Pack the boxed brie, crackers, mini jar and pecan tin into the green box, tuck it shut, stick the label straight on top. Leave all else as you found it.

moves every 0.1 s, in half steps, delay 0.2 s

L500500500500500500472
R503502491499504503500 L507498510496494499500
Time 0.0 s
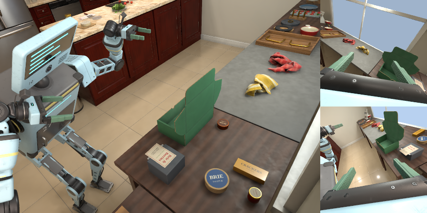C539 R398619408572542555555512417110e357656329 L473604538595515474475493403110e406665584

R507506475498510507500 L518494524487484498500
R513512448497520516500 L537486551471468494500
R520520416493530525500 L554476584453450490500
R525526393491540532500 L555462600440442477500
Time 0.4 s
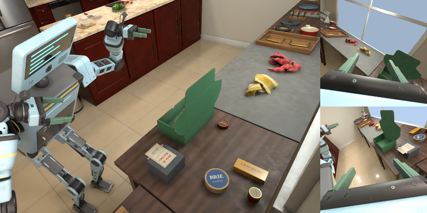C539 R399620402574547548548514413110e354654327 L478602544598511485487483402082e406665584

R526528383491546537500e445456471 L547448603438440463500
R525528381489546537500e433442469 L532418576446456444500
R523526381488544535500e438438476 L514380538463476422500
R523526381489544533500e451446484 L494364495482496409500
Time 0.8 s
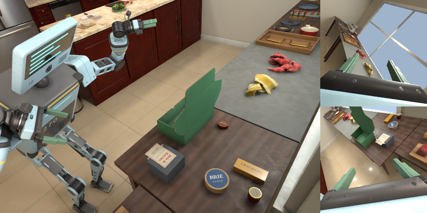C539 R405625381571566525518516403110e346649322 L487593562598492520513446417082e407664584

R521526382491542532500e462446491 L478366459499512410500
R518526385491540530500e473452496 L468380424516524417500
R518524391490538528500e487456500 L460400393529532426500e518500490
R515520409491532526500e495460504 L461432370541536439500e540512466
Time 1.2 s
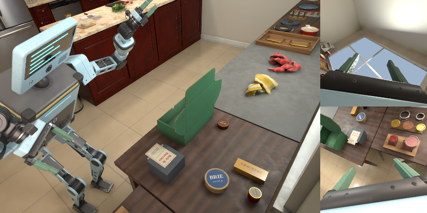C539 R409631356556583499484510402110e334637319 L485566559575438523474440424082e412661582

R509514436493524519500e497466505 L466464353551538455500e552528452
R506508465497514509500e499482503 L471492348557538467500
R504502486e501490502 L475516348560536477500
L485540352563534486500
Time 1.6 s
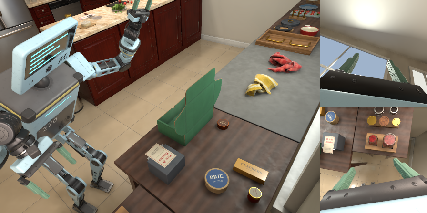C539 R412635338539591484461500408110e332628319 L477554527543413476434488426082e422664574

L495562359564532497500
L501578370566528502500
L507594382566522509500
L513610395568518516500
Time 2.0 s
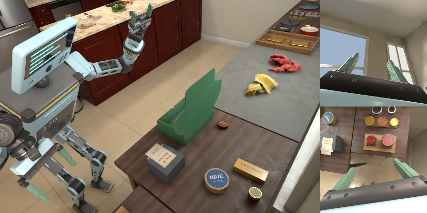C539 R412635337539591484461500408110e332627319 L476564501530429436421518442082e425663571

L518622410570514522500
L521632428569510524500
L525642448570504528500
L527650466573500533500
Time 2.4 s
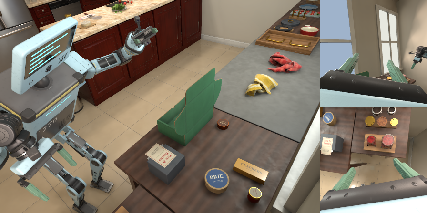C539 R412635338539591484461500408110e332627319 L480591478527479406410530467082e424649576

L525650488574494535500
L517650507577494537500
L502648525579498538500
L487638533581504537500
